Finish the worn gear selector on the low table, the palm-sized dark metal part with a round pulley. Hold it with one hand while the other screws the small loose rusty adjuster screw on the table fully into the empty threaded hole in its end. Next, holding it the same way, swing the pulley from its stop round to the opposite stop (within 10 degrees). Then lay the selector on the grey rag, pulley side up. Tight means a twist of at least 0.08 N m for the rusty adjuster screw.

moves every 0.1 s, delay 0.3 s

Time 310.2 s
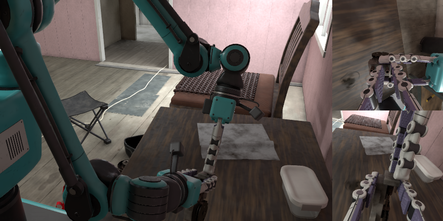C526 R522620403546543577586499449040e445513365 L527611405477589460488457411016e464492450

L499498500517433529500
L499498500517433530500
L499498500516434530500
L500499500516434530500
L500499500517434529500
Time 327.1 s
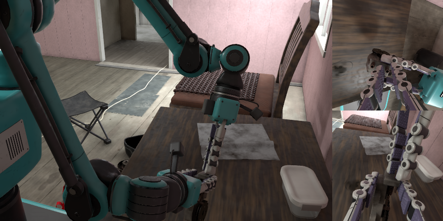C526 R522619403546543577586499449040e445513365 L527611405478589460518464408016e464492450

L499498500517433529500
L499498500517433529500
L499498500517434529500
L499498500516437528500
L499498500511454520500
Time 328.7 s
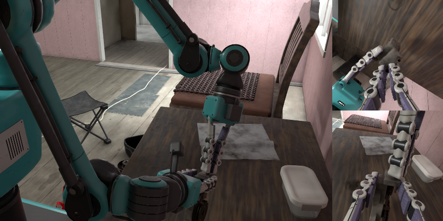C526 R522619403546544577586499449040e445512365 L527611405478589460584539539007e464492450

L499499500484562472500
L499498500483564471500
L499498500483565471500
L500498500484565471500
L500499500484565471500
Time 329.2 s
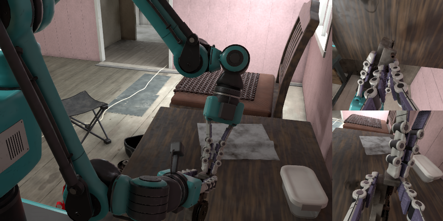C526 R522620403546544577586499449040e445512365 L527611405478589460597515478007e464492450

L500499500484565471500
L500499500483565471500
L500498500483565471500
L500498499483565471500
L500498499483565470500
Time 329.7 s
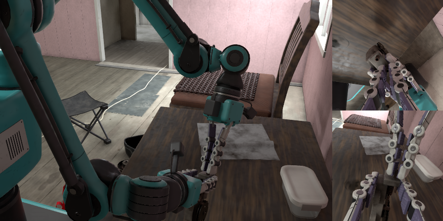C526 R522620403546544577586499449040e445513365 L527611405477589460548475416007e464492450

L500498499483565470500
L499498499483565470500
L499499499483565471500
L499499499483565471500
L500498499483565471500
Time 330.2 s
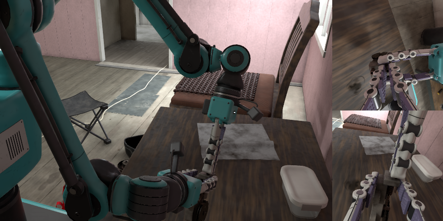C526 R522620403546544577586499449040e445512365 L527611405477589461452454425007e464492450

L500498499483565471500
L499498499484562472500
L499498500488545480500
L499499500493526488500
hold
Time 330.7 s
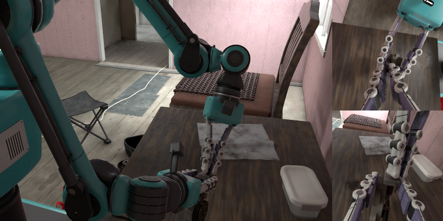C526 R522620403546544577586499449040e445512365 L527611405477589461403477506007e464492450

hold
hold
hold
L499498499500500500510
L499498499500500500508
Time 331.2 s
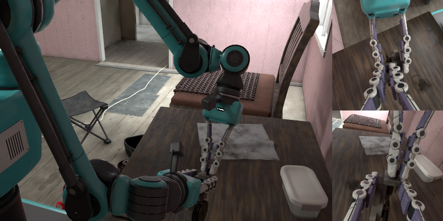C526 R522620403546544577586500449040e445513365 L527611405477589460411497545008e464492450

hold
hold
L500498501
L500497501
L500495502500499500500
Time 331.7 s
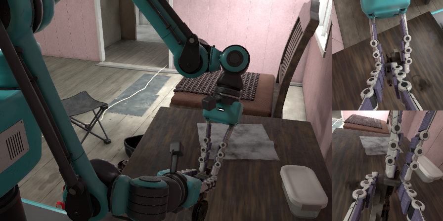C526 R522619403546543577586499449040e445513365 L527611405477589460411497545016e464492450

L501492503
R499497500499498497500 L502485506501497501505
R498496500497496493500 L505477510502494502500
R498495501494493487500 L508470512503489503511
R497494502491489480500 L511466513505484505500
R497493502488486475500 L512468509506478506507
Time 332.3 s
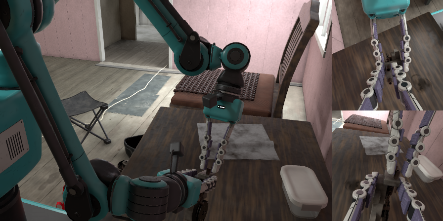C526 R522619403546543577586499450040e445513365 L527610406477589460410497544016e464491450

R496493502487485473500 L513475505507474508500
R496492502487484472500 L513482501508471508507
R496492502487484471500 L514485499508470509500
R496492503487484471500 L514487498508470509507
R496492502487484471500 L513487498508470509500
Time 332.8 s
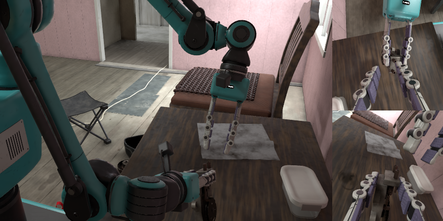C526 R521618404546541579588465467040e445512365 L532598410481590462402486517037e460485453

R496493503487484471500 L513487498508470509507
R496492502487484471500 L513487498509470509500
R496492502487484471500 L513487498509470509506
R496492502487484471500 L513488498508470508500
R496493502487484471500 L511493497507474507508
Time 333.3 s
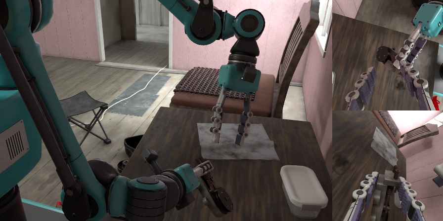C526 R520616405544538581573432492040e444512364 L537593409484592464406475478055e459484453

R496493502487484471500 L507503495506479506500
R496493502488486473500 L503512493504486504505
R497494502490488477500 L499519492502492502500
R498495502493492483500 L498518493
R498496501496495490500 L497514495
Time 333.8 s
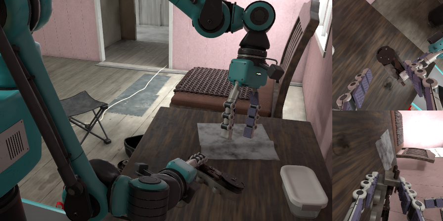C526 R518614406540536584535409522040e444512364 L543591408486594469426469440072e460486451

L498508496
hold
L499500499
hold
hold
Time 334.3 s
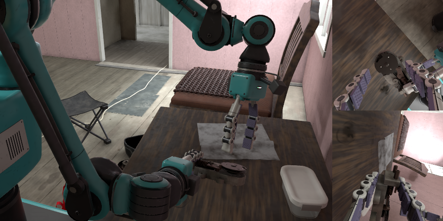C526 R518613406538536585516407532040e444511364 L542597406486594470430469436074e462489449

L498507499500499501500
L496516498499497502500
L495525497498496502500
L494528496498496502500
L495523497498496502500
L496515497
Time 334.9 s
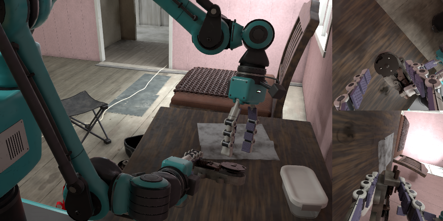C526 R518613406538536585516407532040e444511364 L542600405486594469431468435074e463491449

L498507499
hold
hold
L499499500500500500460
L499498500500500500460
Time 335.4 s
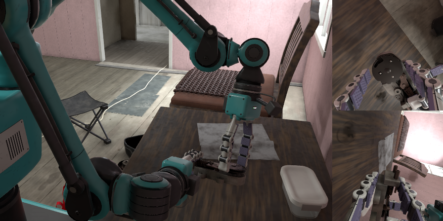C526 R518613406538536585516407532040e444511364 L541609404485593466435465433074e466495448

L499498500500500500460
L499498500500500500460
L499498500500500500490
L499498500500500500490
L499498500500500500490
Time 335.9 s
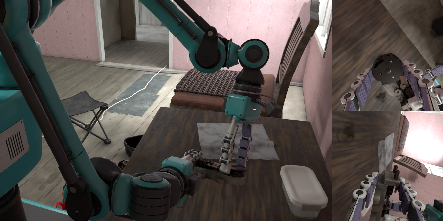C526 R518613406538536585516407532040e444511364 L541609404485593466435465433061e466495448

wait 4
L499498500501492503500
L499498500503482506500
L499498500505470511500
L499498499506461514500
R500498500500500499500 L499498499508454517500
L499498500508450518500
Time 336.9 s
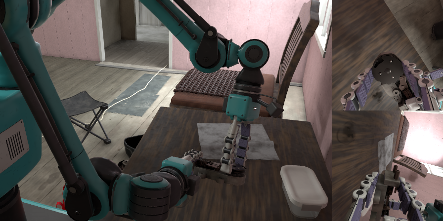C526 R518613406538536585516407532040e444511364 L541609404485593466448464423061e466495448

L499498500509448518500
L499498500509448519500
L499498500508449518500
L499498499508451518500
L499498500507456516500
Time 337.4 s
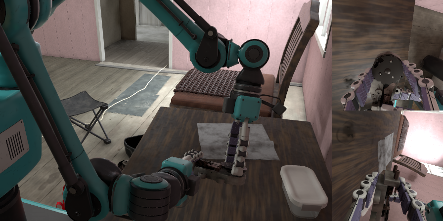C526 R518613406539536585515407532040e444511364 L541609404485593467510468406061e466495448

L499498500506462514500
L499498500505469511500
L499498500504477508500
L498498500503486505500
L498499500501493502500
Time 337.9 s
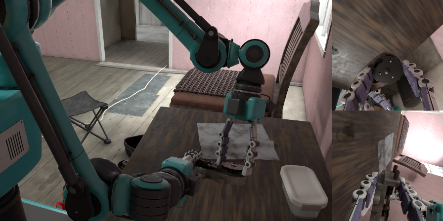C526 R518613406539536585516407532040e444511364 L541609404485593466570486430061e466496448

hold
hold
L499498499
hold
R500497500500500500522
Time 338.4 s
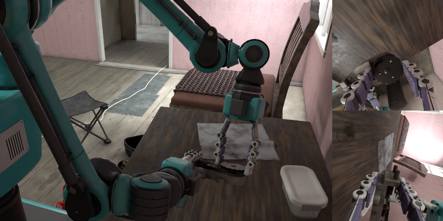C526 R518613406538536585516407532040e444511364 L541609404485593466581492442061e466496448

hold
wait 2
R499499500
hold
R498498498
R496496495
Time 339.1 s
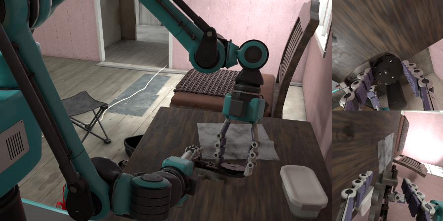C526 R518612406538536585516407532062e444511364 L541610404485593466581492442061e466495448

R492491485500500500505
R485483470
R482470461500500500508 L499498502501499501500
R481456461 L500498506501497501500
R485451469 L501500518502491502500
